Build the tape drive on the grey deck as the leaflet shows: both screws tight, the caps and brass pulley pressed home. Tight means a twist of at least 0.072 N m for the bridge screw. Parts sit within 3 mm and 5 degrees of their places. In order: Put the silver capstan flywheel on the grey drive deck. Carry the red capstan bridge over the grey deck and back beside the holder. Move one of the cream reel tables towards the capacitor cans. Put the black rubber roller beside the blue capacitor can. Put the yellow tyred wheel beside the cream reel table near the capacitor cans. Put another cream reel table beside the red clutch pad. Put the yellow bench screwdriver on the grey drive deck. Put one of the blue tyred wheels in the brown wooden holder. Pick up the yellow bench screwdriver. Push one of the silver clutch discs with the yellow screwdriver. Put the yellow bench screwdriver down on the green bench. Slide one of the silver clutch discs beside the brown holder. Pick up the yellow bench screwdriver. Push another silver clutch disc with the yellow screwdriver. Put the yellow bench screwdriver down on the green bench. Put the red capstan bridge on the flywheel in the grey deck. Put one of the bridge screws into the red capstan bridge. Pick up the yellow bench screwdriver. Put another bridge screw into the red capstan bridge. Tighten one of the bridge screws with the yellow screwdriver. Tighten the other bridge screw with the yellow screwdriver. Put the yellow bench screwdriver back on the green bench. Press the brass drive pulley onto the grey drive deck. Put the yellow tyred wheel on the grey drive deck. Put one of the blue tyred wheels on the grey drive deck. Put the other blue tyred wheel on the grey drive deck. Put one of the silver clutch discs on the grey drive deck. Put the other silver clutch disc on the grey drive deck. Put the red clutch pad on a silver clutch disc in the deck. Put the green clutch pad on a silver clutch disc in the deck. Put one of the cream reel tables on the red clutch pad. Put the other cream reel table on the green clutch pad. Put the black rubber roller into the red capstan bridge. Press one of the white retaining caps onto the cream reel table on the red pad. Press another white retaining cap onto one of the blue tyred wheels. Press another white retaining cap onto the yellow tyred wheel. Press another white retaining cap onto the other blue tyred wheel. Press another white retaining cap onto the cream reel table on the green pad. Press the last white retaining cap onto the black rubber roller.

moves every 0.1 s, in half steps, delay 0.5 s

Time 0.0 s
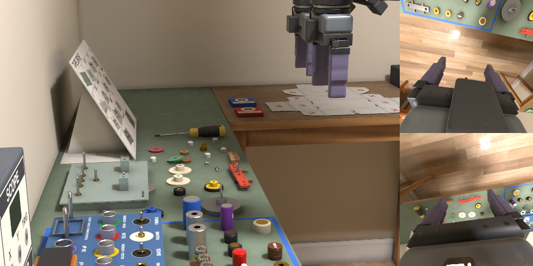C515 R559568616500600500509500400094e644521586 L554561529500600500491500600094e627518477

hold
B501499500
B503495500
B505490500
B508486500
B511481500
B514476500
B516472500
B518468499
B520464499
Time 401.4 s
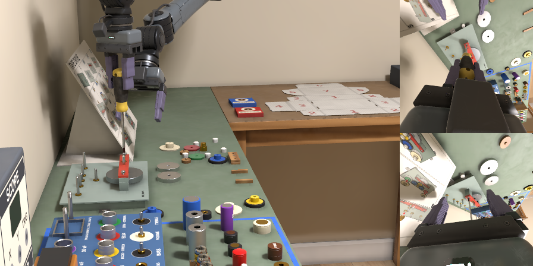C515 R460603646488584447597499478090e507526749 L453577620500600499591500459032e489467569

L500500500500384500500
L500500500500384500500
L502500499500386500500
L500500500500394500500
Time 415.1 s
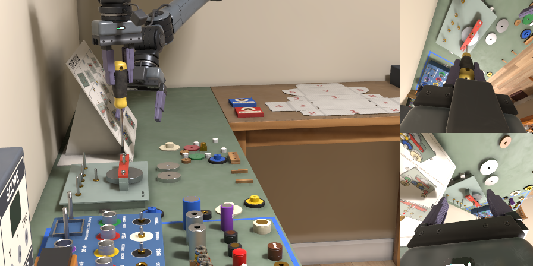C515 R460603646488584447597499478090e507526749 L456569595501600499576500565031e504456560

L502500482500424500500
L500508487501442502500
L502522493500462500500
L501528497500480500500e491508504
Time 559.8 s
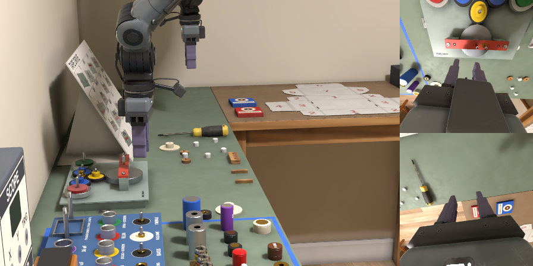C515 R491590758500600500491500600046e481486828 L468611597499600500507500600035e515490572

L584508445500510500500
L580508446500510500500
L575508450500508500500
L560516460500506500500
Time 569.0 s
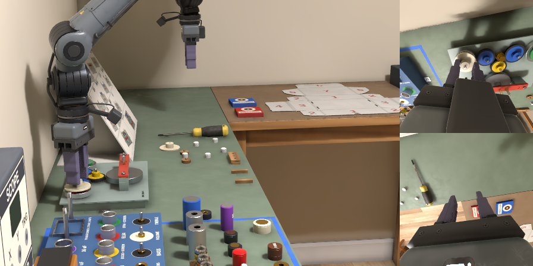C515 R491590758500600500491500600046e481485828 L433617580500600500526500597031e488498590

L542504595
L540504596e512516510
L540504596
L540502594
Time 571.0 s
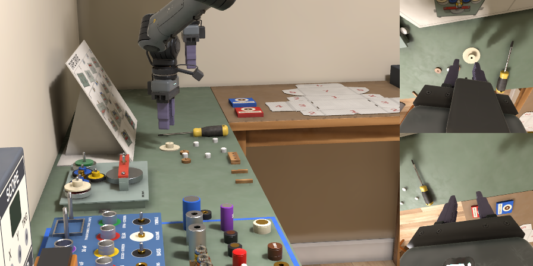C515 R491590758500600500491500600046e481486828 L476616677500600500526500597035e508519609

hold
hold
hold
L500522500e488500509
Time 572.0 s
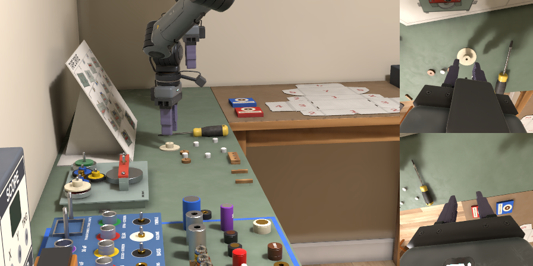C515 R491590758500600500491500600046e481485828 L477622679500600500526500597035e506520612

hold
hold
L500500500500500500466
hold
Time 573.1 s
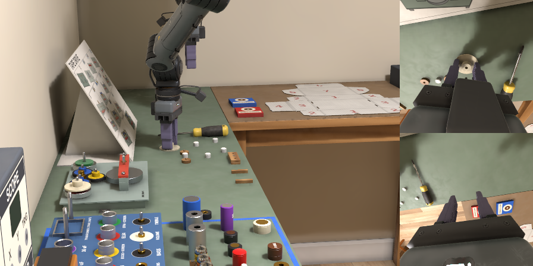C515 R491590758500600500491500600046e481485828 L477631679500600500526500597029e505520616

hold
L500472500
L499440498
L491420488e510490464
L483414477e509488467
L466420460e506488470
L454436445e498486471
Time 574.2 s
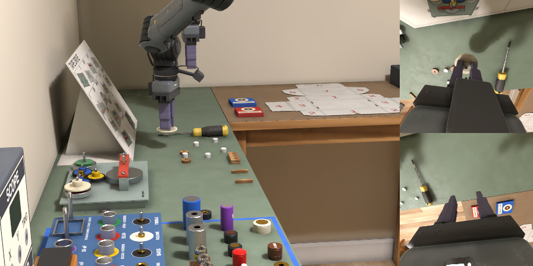C515 R491589758500600500491500600046e481485828 L474612676500600500526500597021e507518607

L435482424
L435482424
L437482423
L438482425
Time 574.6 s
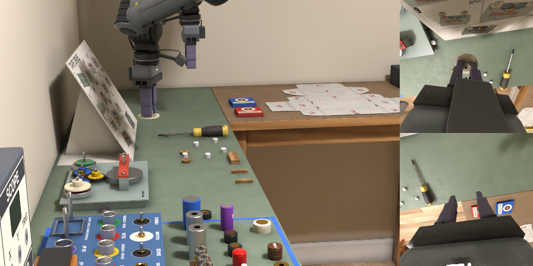C515 R491590758500600500491500600046e481485828 L463603663500600500526500597021e505514601

L438488427
L442496430
L453512443
L466528460
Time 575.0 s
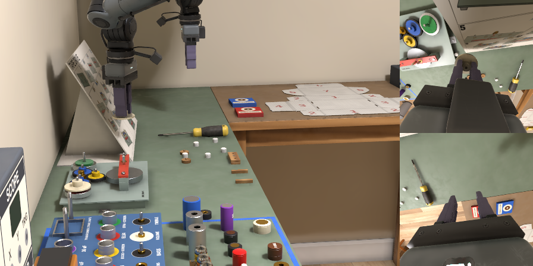C515 R491590758500600500491500600046e481485828 L449599646500600500526500597021e500509595

L477540474
L485546482
L492548490
L496546495
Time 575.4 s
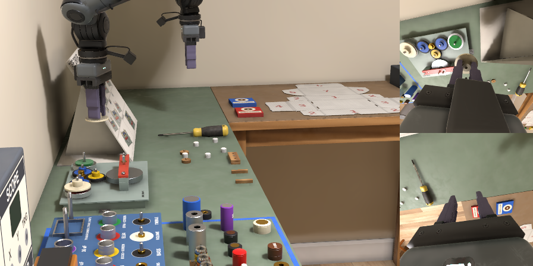C515 R491590758500600500491500600046e481485828 L434597628500600500526500597021e493503592

L500536500
L501522502
L500510500
hold
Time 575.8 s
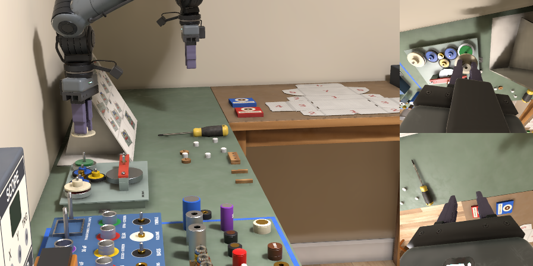C515 R491590758500600500491500600046e481485828 L429606623500600500526500597021e490505596

hold
hold
hold
L500502500
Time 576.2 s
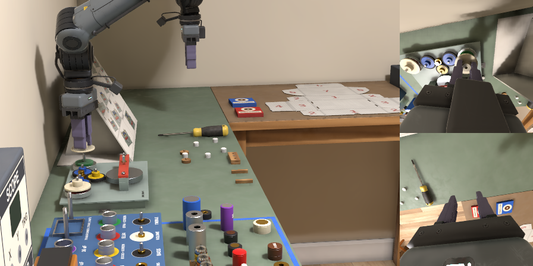C515 R491590758500600500491500600046e481485828 L429613622500600500526500597021e490506599

L501502502
L501504502
L501508502
L500510500
L500510500
L500510500
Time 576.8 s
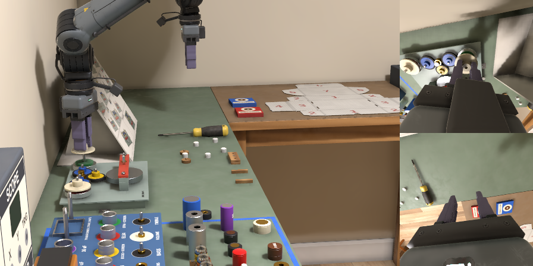C515 R491590758500600500491500600046e481485828 L429614622500600500526500597021e490506599

L499512498
L499512498
L499510498
L499510498
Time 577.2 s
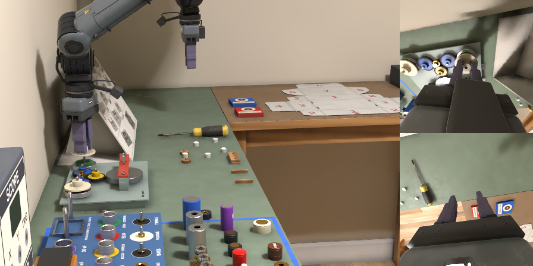C515 R491590758500600500491500600046e481485828 L429616623500600500526500597021e489507600

L499512498
L499512498
L499510498
hold
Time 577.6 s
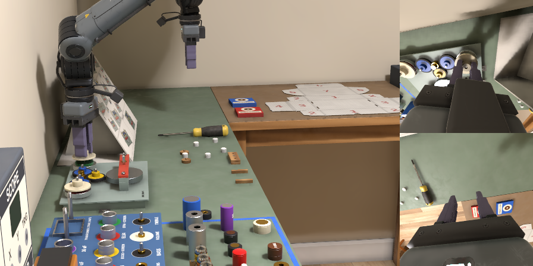C515 R491590758500600500491500600046e481485828 L429618623500600500526500597021e489507601

hold
L500500500
hold
hold
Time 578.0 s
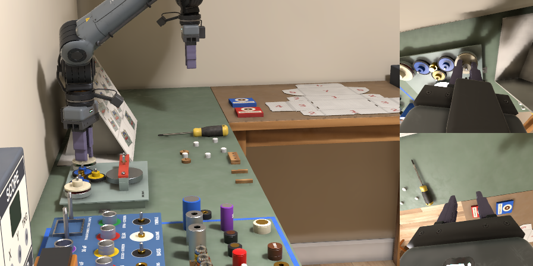C515 R491590758500600500491500600046e481485828 L429621623500600500526500597021e488508603

hold
L499500498500500500510
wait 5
L501496502
L504472499
L510446492
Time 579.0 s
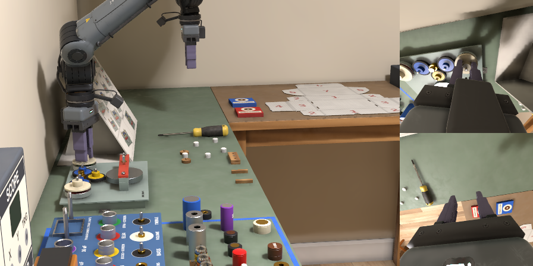C515 R491590758500600500491500600046e481485828 L429621623500600500526500597031e488508603

L533446468
L561462447499500498509
R502500499 L579480432
L580492429
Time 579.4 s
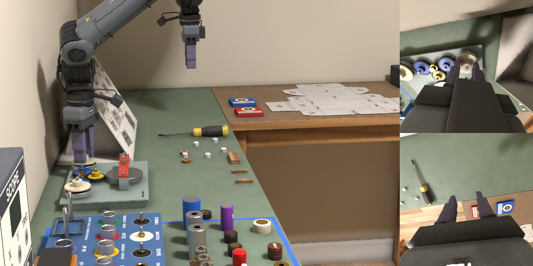C515 R491590758500600500491500600046e481485828 L429618623500600500526500597031e489507601

L582498428
L584500428
L581500427
L579498427
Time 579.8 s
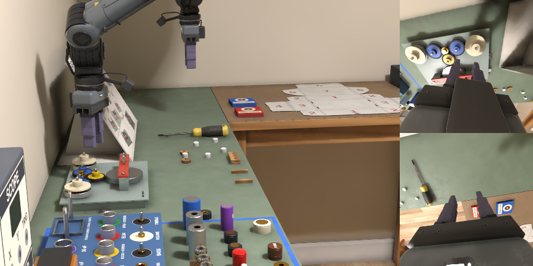C515 R491590758500600500491500600046e481485828 L438609614500600499526501597031e497504591

L580498429
L582500428
L582500428
L582498428
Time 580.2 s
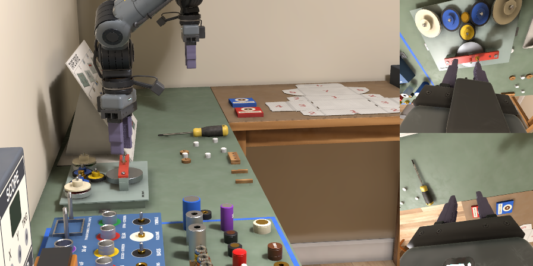C515 R491589758500600500491500600046e481485828 L457609598500600499526500597040e512497578

L580498429
L580500429
L573512434
L562528444
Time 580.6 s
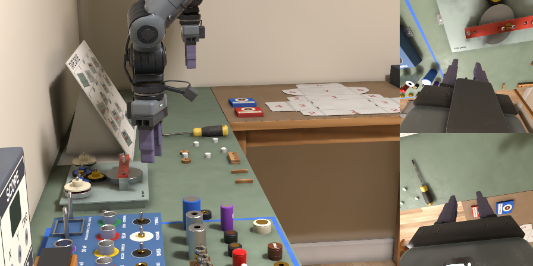C515 R491589758500600500491500600046e481485828 L475608582501600499526500597040e524486569

L540544466
L522554483
L507544495e492538518
L502528499
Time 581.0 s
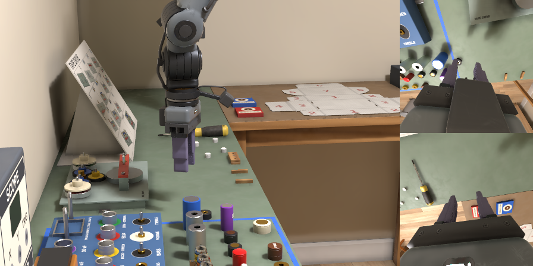C515 R491590758500600500491500600046e481485828 L494609564501600500526500597040e532474563

L499514496
L502506499500500500500
L500500500
hold
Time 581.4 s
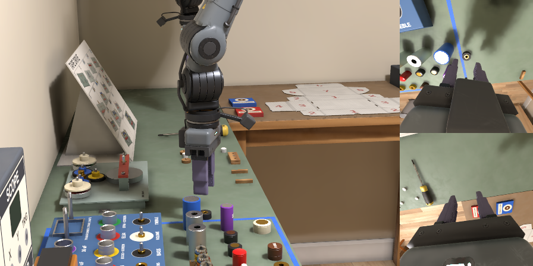C515 R491589758500600500491500600046e481485828 L500618559500600500526500597040e533480565

hold
hold
L498522501
L499542503
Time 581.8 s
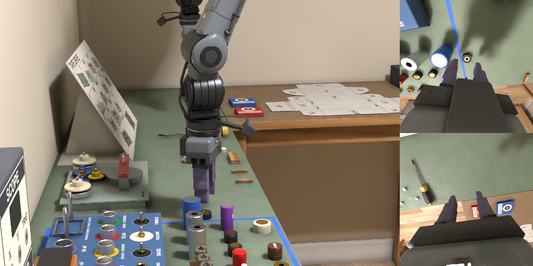C515 R491590758500600500491500600046e481485828 L501621559500600500526500597040e532483567

L498544505
L500532500
L499520498
L502512499
L500506500
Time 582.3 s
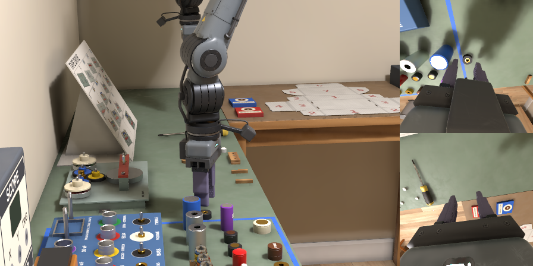C515 R491590758500600500491500600046e481485828 L500626559500600500526500597040e531488570

L500504500
hold
hold
L500500500500500500461
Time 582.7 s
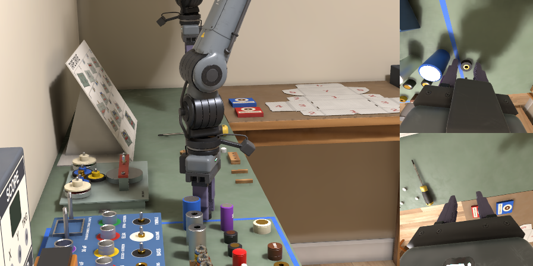C515 R491589758500600500491500600046e481485828 L500631559500600500526500597040e529493573

hold
hold
hold
hold
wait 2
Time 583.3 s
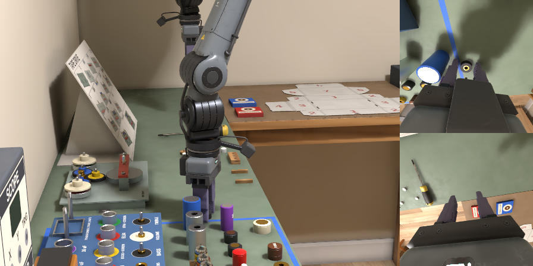C515 R491589758500600500491500600046e481485828 L500632559500600500526500597040e529494574

hold
L498470501
L495440504500502500500
L485424512500510500500
L468426534502518499500
L450448555502526499500
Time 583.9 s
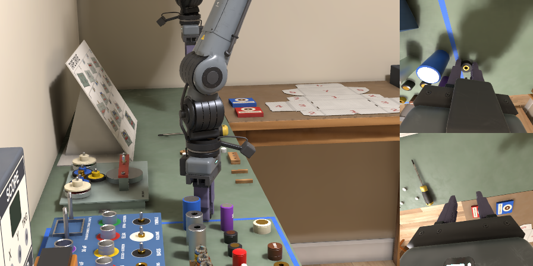C515 R491589758500600500491500600046e481485828 L500632559500600500526500597026e529494574

L435474567500534500500
L429488574500538500500
L429490574500538500500
L429488572500538500500
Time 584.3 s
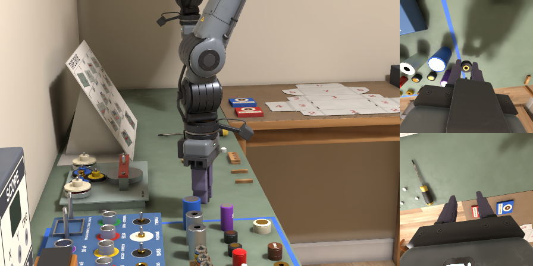C515 R491590758500600500491500600046e481485828 L498618561500600499531500595026e531480566

L429490574500538500500
L429490574500538500500
L431490573502538499500
L435490567500534500500
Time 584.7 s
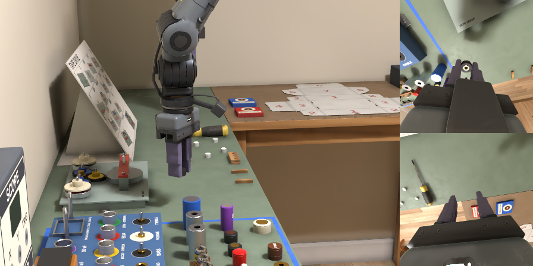C515 R491590758500600500491500600046e481485828 L486613574500600500551500586026e528481566

L442492560500532500500
L454496549500526500500
L465500537500518500500
L480506520500510500500
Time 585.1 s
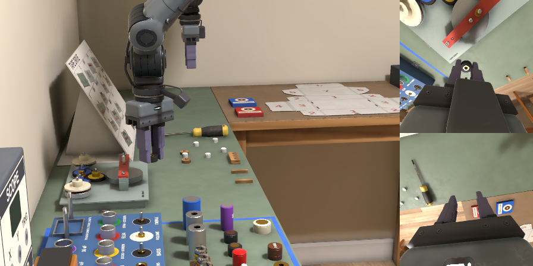C515 R491589758500600500491500600046e481485828 L468610593500600500577500564026e518490572

L493512509500504500500
L500510500500502500500
L500504500
hold
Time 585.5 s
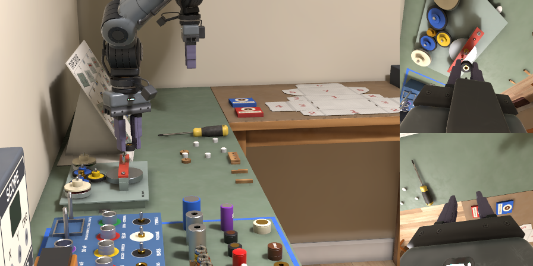C515 R491589758500600500491500600046e481485828 L456608605500600500589500546026e509495577

hold
hold
hold
L499502503e493496498
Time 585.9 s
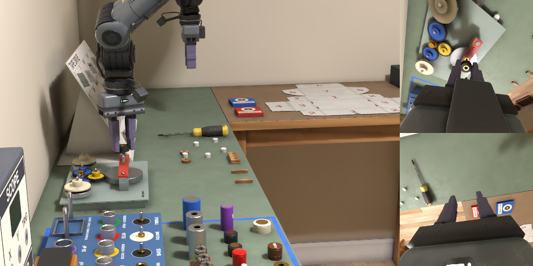C515 R491589758500600500491500600046e481485828 L455610607500600500591500542026e508496579

L499506503
L498508501
L503510501
L502510499
L500510500
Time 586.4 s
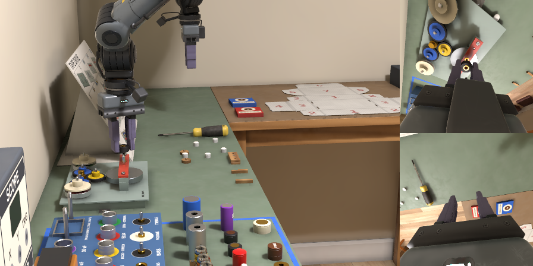C515 R491590758500600500491500600046e481485828 L455610607500600500591500542026e508496579

L500516500
L500500500500500500500
hold
hold
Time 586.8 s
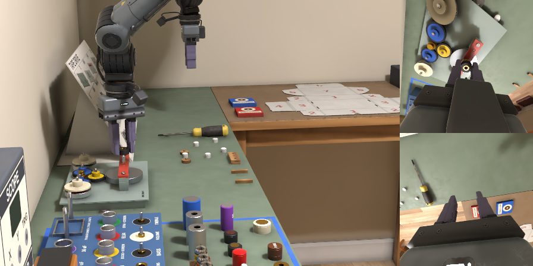C515 R491589758500600500491500600046e481485828 L454612608500600500591500542026e507497579

hold
hold
hold
hold
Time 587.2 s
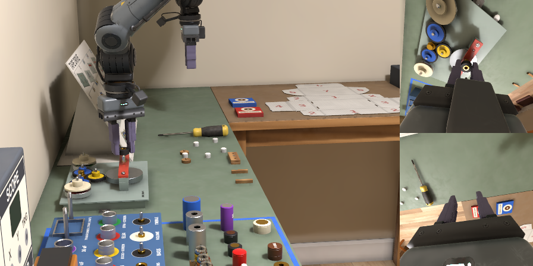C515 R491590758500600500491500600046e481485828 L454612608500600500591500542026e507497579

L500504500
L500508500
L500514500
L500518500
L500500500
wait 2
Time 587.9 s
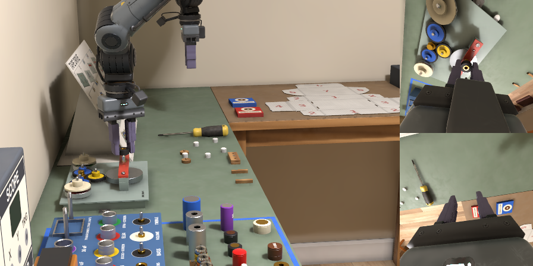C515 R491589758500600500491500600046e481485828 L454612608500600500591499542026e507497579

hold
hold
hold
hold
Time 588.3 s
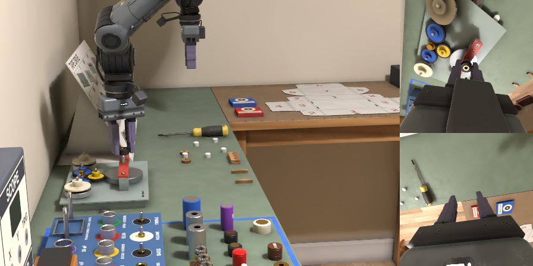C515 R491590758500600500491500600046e481486828 L454612608500600500591500542026e507497579

L499498498
L501496497
hold
L502502499
L500506500
L500510500
L500516500
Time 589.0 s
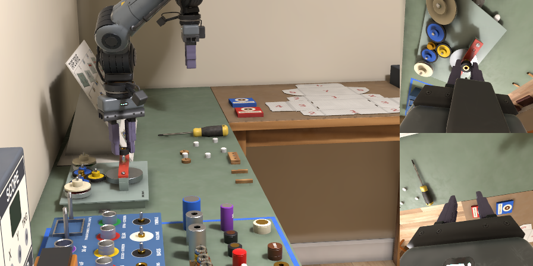C515 R491589758500600500491500600046e481485828 L454612607500600500591500542026e507497579

L502520499
L500500500
hold
hold
hold
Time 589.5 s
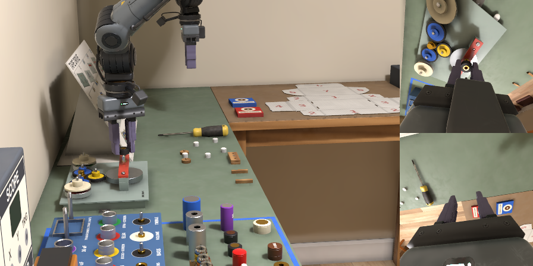C515 R491589758500600500491500600046e481485828 L455612607501600501591499542026e507497579

L500500500
hold
L502502499
L502506499
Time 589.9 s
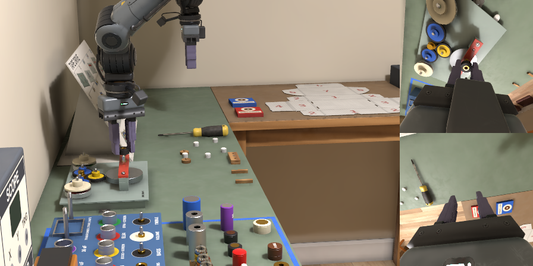C515 R491590758500600500491500600046e481486828 L454612607500600500591500542026e507497579

L502510499
L502514499
L501520497
L500498500500500500500
L499484498
L499492498498500501500
hold
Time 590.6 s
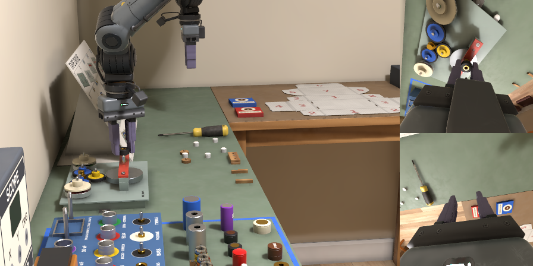C515 R491589758500600500491500600046e481485828 L454612608500600501591499542026e507497579

hold
hold
L501502497
L501506497
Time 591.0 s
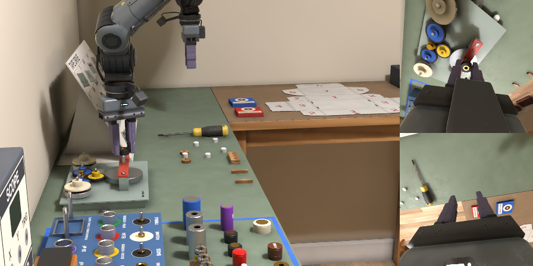C515 R491589758500600500491500600046e481485828 L454612608500600500591500542026e507497579

L501510497
L501516497
L501520497
L502500499
hold
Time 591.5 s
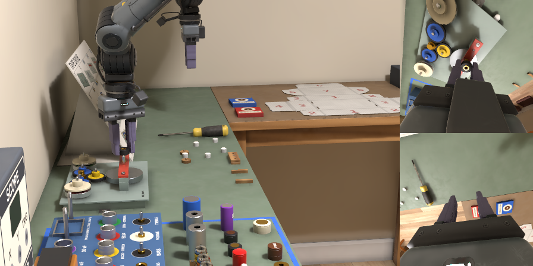C515 R491589758500600500491500600046e481485828 L454612608500600500591500542026e507497579

hold
hold
hold
hold
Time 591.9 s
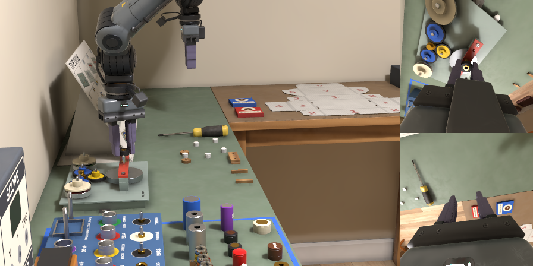C515 R491590758500600500491500600046e481485828 L455614608500600501591500542026e507498580

L501502497
hold
L501504497
hold
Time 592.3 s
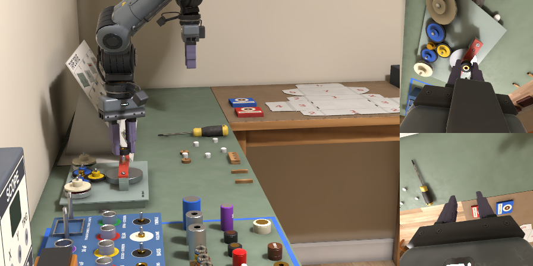C515 R491589758500600500491500600046e481485828 L455612608500600500591500542026e508497579

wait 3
L499504498
L502504499
L504504499
L503504497
L501502497
L502502499
L500504500
hold
L502502499
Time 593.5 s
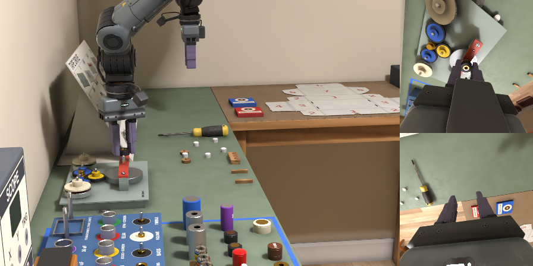C515 R491589758500600500491500600046e481485828 L455613608500600500591500542026e508497579

L500502500
L500504500
L500504500
L499504498
L499504498
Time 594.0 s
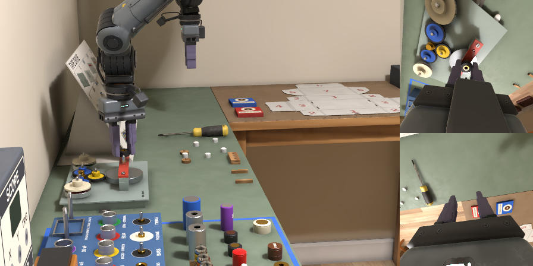C515 R491589758500600500491500600046e481485828 L455613608500600500591500542026e507497580

L500504500
L500504500
L500504500
L500504500
